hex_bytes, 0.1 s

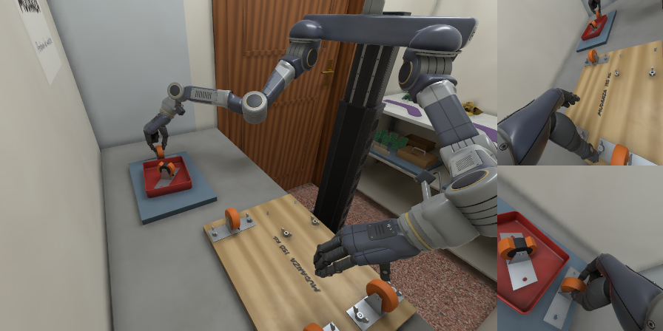R -351 458 838, 0 100 0, -87 0 -50, 5, tips 15 32 124, 15 61 125, 7 43 71, -10 40 63, -21 39 57. L 207 398 273, 0 100 0, 96 0 -27, 96, tips 15 12 123, 21 -106 124, 4 -107 125, -13 -107 122, -28 -104 102. Base. Camera 539, 1 54 84, 100 -3 0

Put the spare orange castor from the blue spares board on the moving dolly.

7FE8017E4800800800FFF8008008008008008008008008008008008007FD8027F2800800800800800800000800800800800800800800800800800800800800800800800800800
